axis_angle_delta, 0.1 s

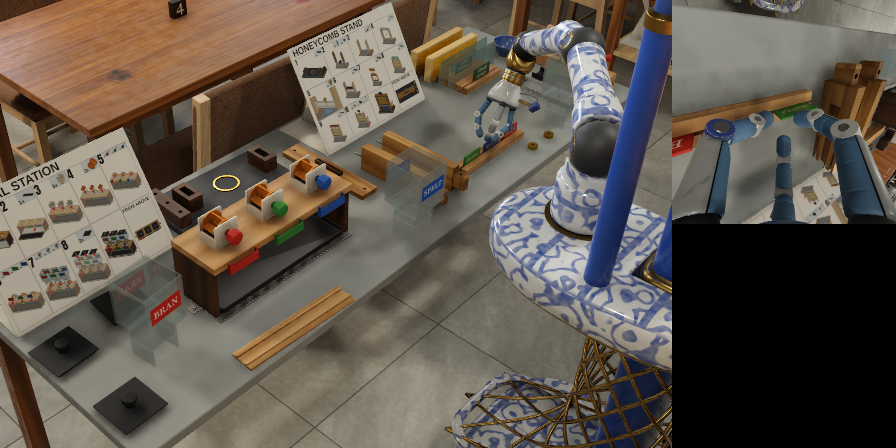R 502 -309 80, 0 52 -85, 50 74 45, 27, tips 0 -22 147, 19 10 146, -19 10 146. Base. Camera -552 1428 1342, 53 -58 -62, -73 -68 1

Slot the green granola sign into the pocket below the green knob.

position: 0.7 1.5 -2.1; rotation: -0.05 -0.14 -0.99 0.2; gripper: 2.7; index: 0.0 0.0 0.0; middle: 0.0 0.0 0.0
base: 0.0 0.0 0.0
